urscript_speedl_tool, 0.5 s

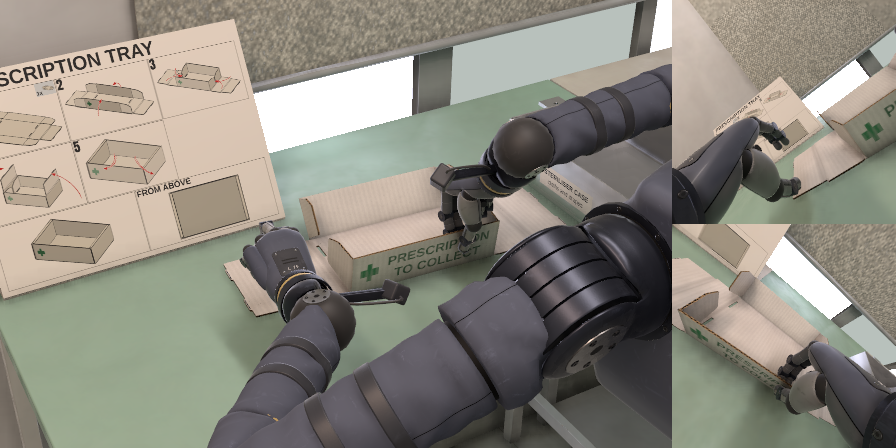R 159 840 1263, 0 100 0, -42 -1 91, 0, tips 15 38 123, 22 51 123, 6 51 122, -10 40 60, -21 40 54. L -84 817 1160, -24 74 63, 26 67 -69, 51, tips 15 -14 125, 23 -80 126, 7 -80 125, -10 -40 66, -21 -39 60. Base. Camera 882, -1 54 84, 100 1 0

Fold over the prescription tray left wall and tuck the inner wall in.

speedl(in_tool([0.000, 0.000, 0.000, 0.00, 0.00, 0.00]), a=5) # right
rq_move(255) # right
set_thumb([0.000, 0.000, 0.000]) # right
set_index([0.000, 0.000, 0.000]) # right
set_middle([0.000, 0.000, 0.000]) # right
set_ring([0.000, 0.003, -0.003]) # right
set_little([-0.001, 0.002, -0.002]) # right
speedl(in_tool([0.000, 0.000, 0.000, 0.00, 0.00, 0.00]), a=5) # left
rq_move(118) # left
set_thumb([0.000, 0.000, 0.000]) # left
set_index([0.000, 0.000, 0.000]) # left
set_middle([0.000, 0.000, 0.000]) # left
set_ring([0.000, 0.000, 0.000]) # left
set_little([0.000, 0.000, 0.000]) # left
set_base([0.000, 0.000, 0.000])
